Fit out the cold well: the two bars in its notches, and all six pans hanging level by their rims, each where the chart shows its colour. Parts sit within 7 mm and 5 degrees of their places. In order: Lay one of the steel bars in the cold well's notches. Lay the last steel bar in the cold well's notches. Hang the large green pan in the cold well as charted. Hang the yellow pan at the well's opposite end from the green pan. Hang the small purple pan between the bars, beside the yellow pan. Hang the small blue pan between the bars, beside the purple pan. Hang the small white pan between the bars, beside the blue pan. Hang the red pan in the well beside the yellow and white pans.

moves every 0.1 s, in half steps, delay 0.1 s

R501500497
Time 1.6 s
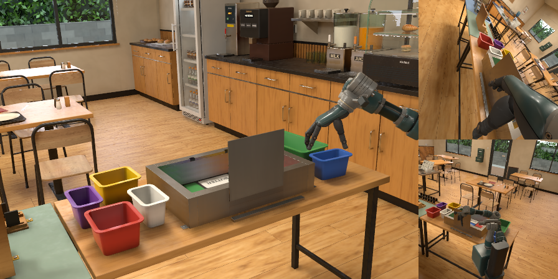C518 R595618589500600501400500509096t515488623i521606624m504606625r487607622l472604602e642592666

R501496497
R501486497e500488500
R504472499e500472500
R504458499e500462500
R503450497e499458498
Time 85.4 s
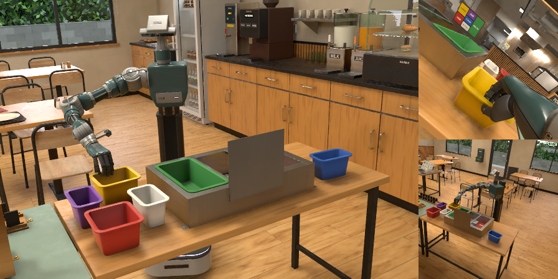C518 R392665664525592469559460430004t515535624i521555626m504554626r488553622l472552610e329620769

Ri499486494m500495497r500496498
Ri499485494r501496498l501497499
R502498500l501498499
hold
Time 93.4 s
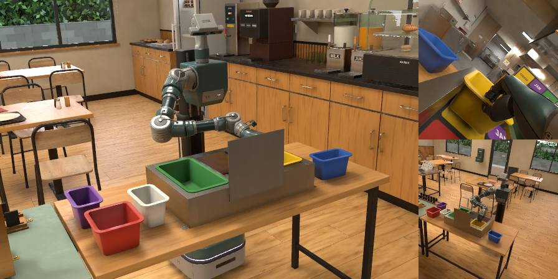C518 R557659681530585456558447437000t516538623i521553626m504552625r488549621l473549609e444634711

R503502499i500482492
hold
hold
Ri502481491l500499500
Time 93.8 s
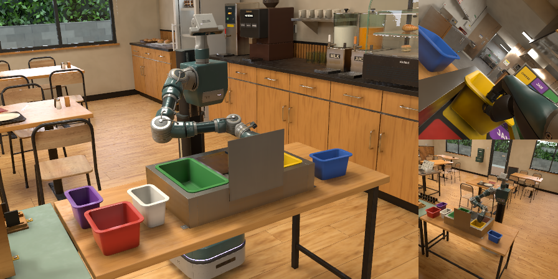C518 R558661681530585456558447438000t514538623i517553625m504552625r488549621l473549609e444634711

hold
hold
Ri499485493
Rt499514495i499489495r500498499
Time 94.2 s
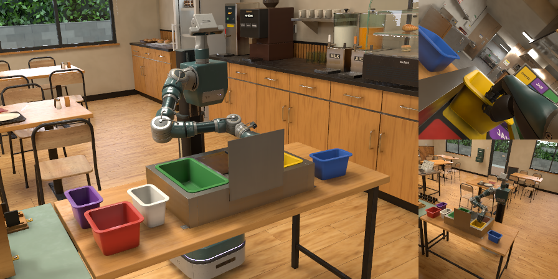C518 R558661680530585456558447438000t515538623i521552625m504552625r488549621l472549609e444634711

R502498505498500499500t500505499i500496499m500499500r500499500l500499500
R503498508t500499500i501500500m500501500r500501500l500501500
R503500508498500499500t500498500i500501500m500502500l499502500
Rt499498500m500503500r500502500
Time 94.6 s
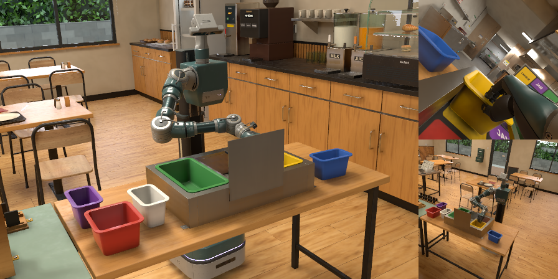C518 R558661681530584456558447438001t516537624i521554626m504552625r488550622l473549610e445635711

Rt499498500i500502499m500503500r500503500l500503500
R499498502t499494500i500508500m500507500r500508500l500506500
R498496504t499487500i500515499m500512500r500516501l500516500
R496494507t500489500i500513500m500512500r500513500
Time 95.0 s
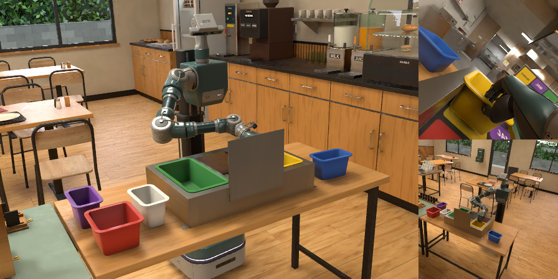C518 R558661681530584455557447438007t515534624i521556625m504556625r488553621l472553609e445635711

R497490512t500494501i500507500r500511500l500510500
R497488512t500500501m500504500l501507500
R496490507
R498496504t500501500
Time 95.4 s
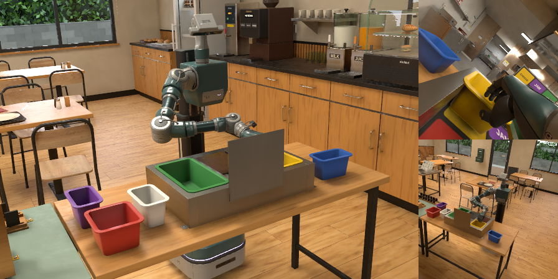C518 R558660682530584455557446438029t515524624i521569625m504567625r488567622l472567609e444635711

hold
hold
R501480503
R501458503
R501438503
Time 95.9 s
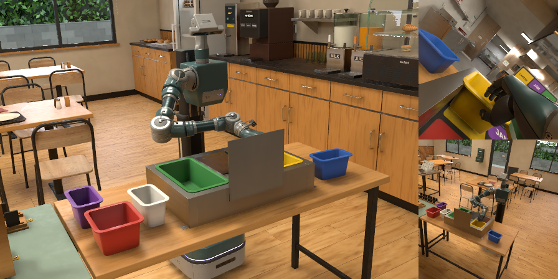C518 R557658683530584456557447438028t515525625i521569626m504568625r488569622l473571610e444634711

R501432503e505468485
R501428503e506464483
R501428503e508466484
R501438503499500502500
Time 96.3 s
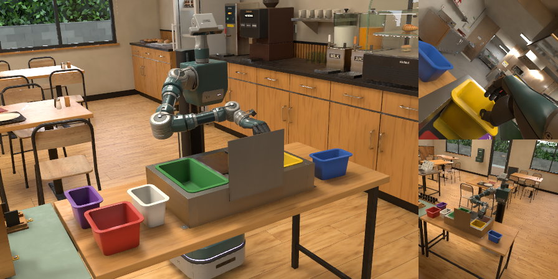C518 R557644683530584455557446438028t515525625i521569626m504568625r488569622l473571610e445628708

R501448503
R501468503
hold
hold
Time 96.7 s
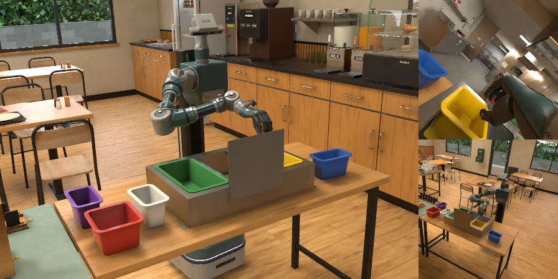C518 R557634683530584455558447438028t515525625i521569626m504568625r488569622l473571610e447624706

hold
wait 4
R498500499500502500500
R488500479501508498500
R468502442501518498500
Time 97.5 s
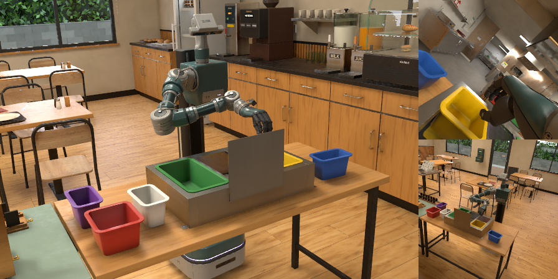C518 R557634683530584455557447438028t515525625i521569626m504568625r488569622l473571610e447624706

R441502398503530499500e470504507
R408504359504544497500e459508511
R369508331506556496500e453508515
R324510314506566496500e443504517
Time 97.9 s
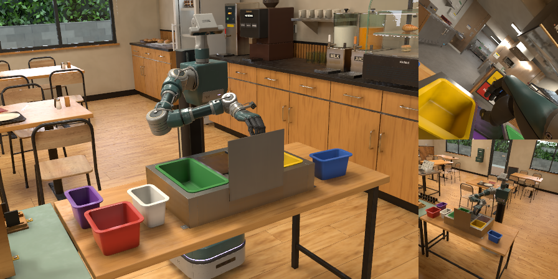C518 R546635663522585452543448426028t515525625i521569626m504568625r488569622l473571610e441625707

R277510313505572498500e437502520
R237512327505578498500e435500524
R205510351505580498500e434496526
R187508385505580498500e436490526
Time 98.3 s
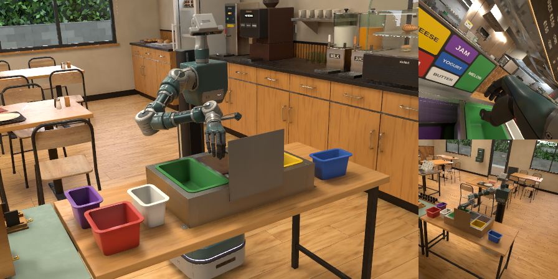C518 R501638625500588452501452412028t515525625i521569626m504568625r488569622l473571610e429625711

R184504423504578497500e440488526
R198498461504572497500e446484525
R227494493504564497500e454484522
R267492513501554498500e462486519
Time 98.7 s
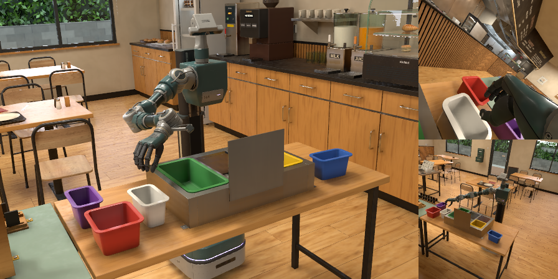C518 R444641607481590461459457420028t515525625i521569626m504568625r488569622l473571610e416622716

R315492523501544498500
R367492526501534498500
R419494520500522500500
R465496512
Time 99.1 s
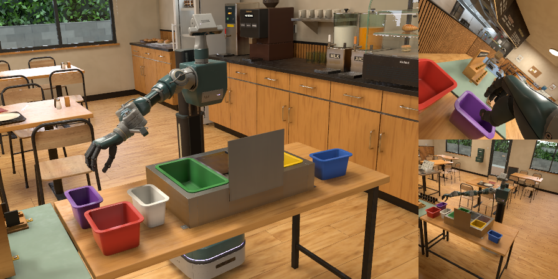C518 R399641610471592472432460439028t515525625i521569626m504568625r488569622l473571610e408618720

hold
hold
hold
hold
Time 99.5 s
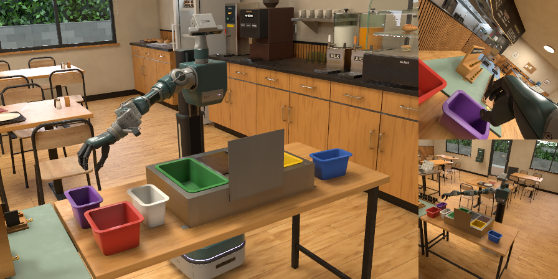C518 R391640611469592474428460443028t515525625i521569626m504568625r488569622l473571610e407618721

hold
hold
hold
R502496505
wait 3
R501516503
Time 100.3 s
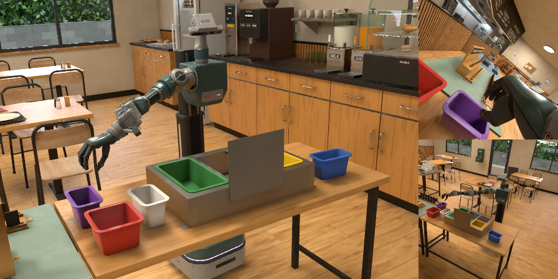C518 R392640611469592474428460443028t515525625i521569626m504568625r488569622l473571610e407618721

R501534503
R501544503
R498542504500500500500
R498538504
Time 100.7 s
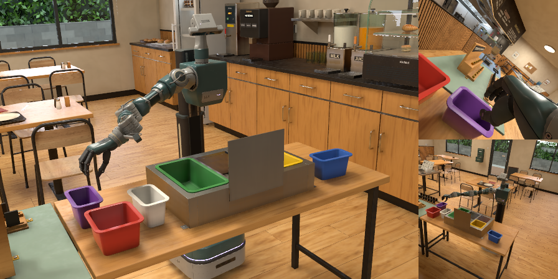C518 R392647611469592475428460443028t515525625i521569626m504568625r488569622l473571610e408620721

R500530504
R501520503
R501512503
R501506503
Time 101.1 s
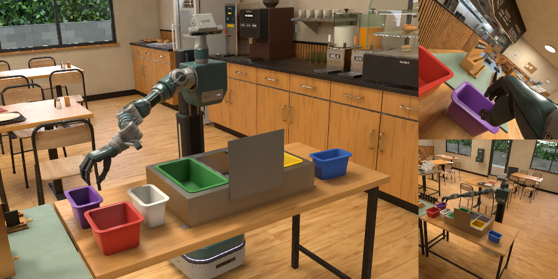C518 R391653611469592475428460443028t515525625i521569626m504568625r488569622l473571610e408622722

hold
hold
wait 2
R504512506
R505528509501500498500
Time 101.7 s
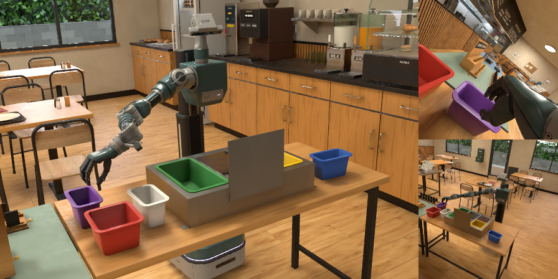C518 R392654611469592475428460443028t515525625i521569626m504568625r488569622l473571610e408622722

R507544508
R504548506501502498500
R505546504501500498500
R500536504t500504500i500497500m500498500r500497500l500498500
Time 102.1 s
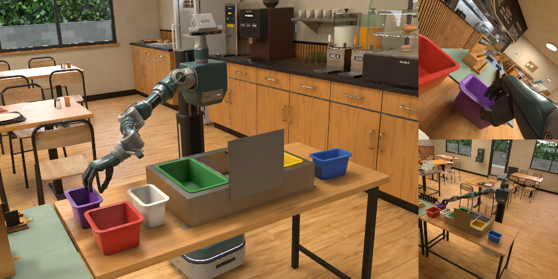C518 R393664612470592476427462443028t515525625i521569626m504568625r488569622l473571610e410625722

R496520503500500500500t500506500i500494500m500495500r500495500l500496500
R493506501r500495500l500496500
R492496498t500505500i500494500m500495500r500495500l500495500
R494496499t500505500i500494500m500495500r500495500l499495500
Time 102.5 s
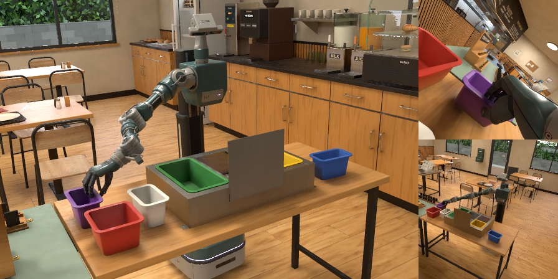C518 R392668612470592476427462443018t515530625i521563626m504564625r488564622l473567610e411627722

Rt500505500i500494500m500495500r500495500l500494500
Rt500505500i500494500m500495500r500495500l500494500
Rt500505500i500494500m500495500r500495500l500494500
Rt500501500i500494500m500495500r500495500l500494500
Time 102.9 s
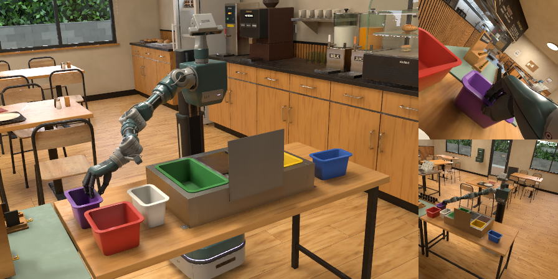C518 R391668611470592476427462443008t515535625i521557626m504559625r488559622l473561610e411627722

Ri500499499m500495500r500495500l500494500
Rt500500499m500495500r500495500
Rt501509498i499494498m500500499r500493500l500494499
Rt501517495i499490497m500499498
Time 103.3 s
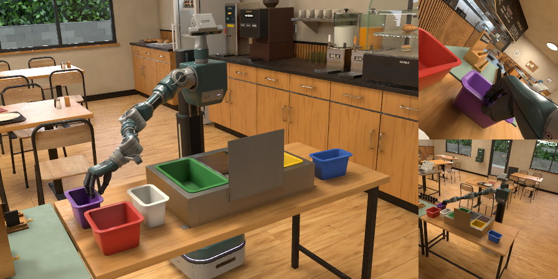C518 R391668611470592476427462443005t515534625i521556626m504553626r488553622l473554610e411627722

R503494504t502523492i499487496m500498498r500497498
R505474504500498500500t502522492i499486495m500496498r501495498l500499500
R510450507500496500500l501499500
R523428511498490499500t500518493i498485494m500496498r501496498
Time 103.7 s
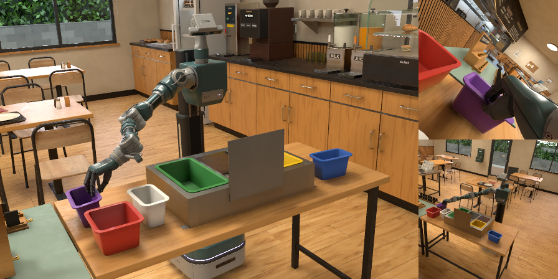C518 R392664611470592476428462442000t516540624i522555626m504553625r488550622l472551609e411627722

R539414517498484499500t500517493i498485494r500496498l501498499
R557410521500476500500
R568414524500470500500
R574420525497466501500
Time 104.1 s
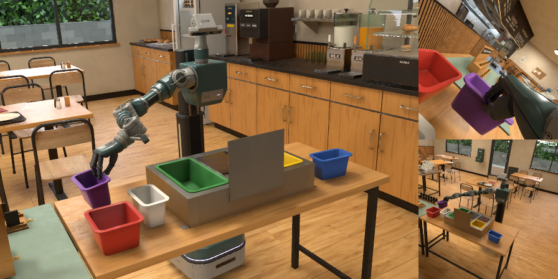C518 R398650614473592472434461435000t516539624i521555626m504553624r487549622l473550609e404621725

R578424527497464501500e464452518
R586438529497464501500e471452515
R592452530498464499500
R599474530498464499500t499517493r501496498l500500501
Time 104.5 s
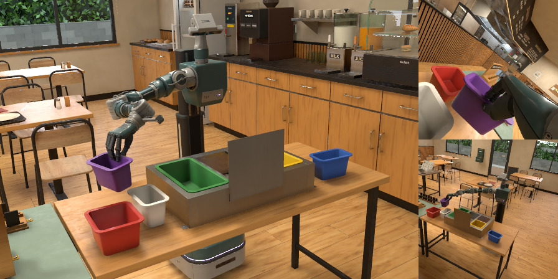C518 R417634619481591464454459421000t516539624i521555626m504552624r487549622l473550609e396611729

R602486532498464499500
R606496534497464501500
R606498534497466501500
R609500533498466499500
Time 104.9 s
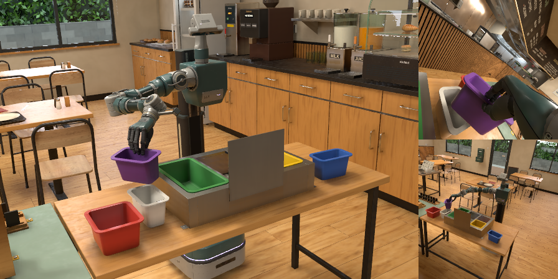C518 R438631625490590458476457413000t516539624i521555626m504552624r487549622l472550610e394608730

R609500533498464499500
R607498532497464501500t498517494m500498499l501499499
R606500534497466501500e522528486
R605500531498466499500e526528484
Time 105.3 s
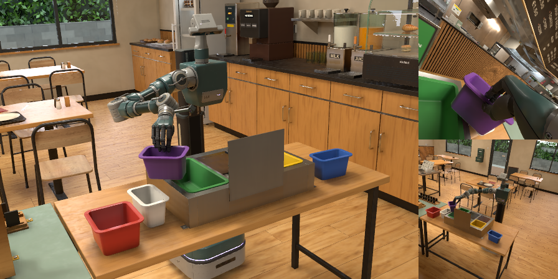C518 R461631631501590456498456410000t516539624i521555626m504552624r487549622l473550609e397614728

R605500531498464499500
R605498531497464501500
R607498532497466501500
R607500532498466499500
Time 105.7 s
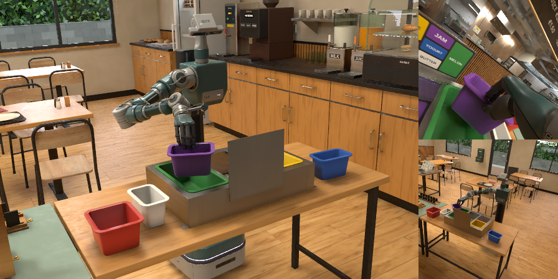C518 R480631636510589456518455413000t516539624i521555626m504552624r487549622l473550609e404621725

R607500532498464499500
R605498531497464501500
R603500530497466501500t497517493r501495497
R598504528498468499500
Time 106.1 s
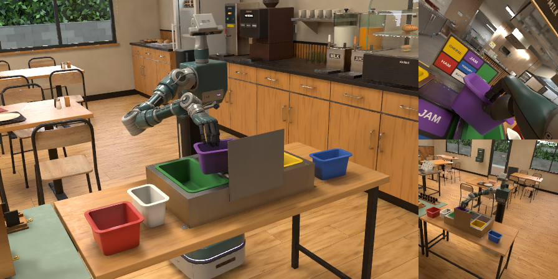C518 R506631643521588458542453422000t516539624i521555626m504553624r487549622l473550609e414627720

R588508525498468499500e539510484
R564508520498474499500
R540510513498482499500
R522508509498490499500
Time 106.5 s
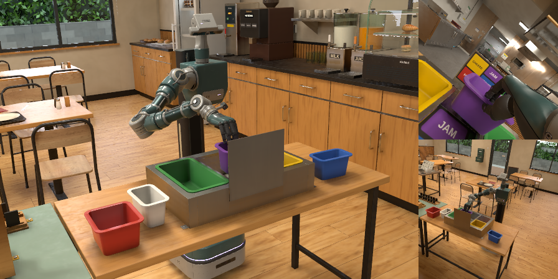C518 R522632647529588462556452432000t515539624i521555626m504552624r487549621l473550609e423630716

R513504506498494499500
R506502505500496500500
R503500504500498500500
R501498503r502495498l500498499
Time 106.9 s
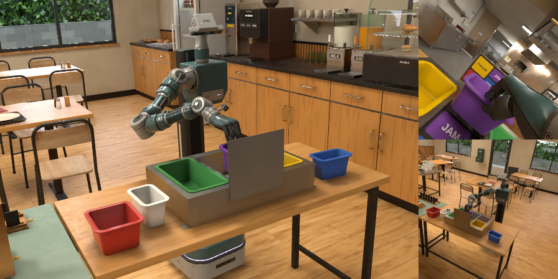C518 R525634648531588464559452435000t515539624i521555626m504552624r487549621l473550609e424631716

hold
hold
R501516503495500497500
R504538502491500496500
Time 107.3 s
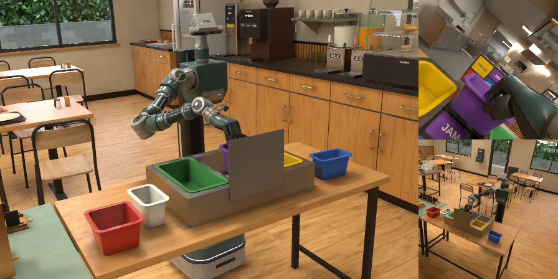C518 R525634648531587463559452435000t515539624i521555626m504552624r488549622l472549609e424631716

R504564502491500496500t496516494m501499500
R502576501493500496500
R499584502494500499500
R501578503
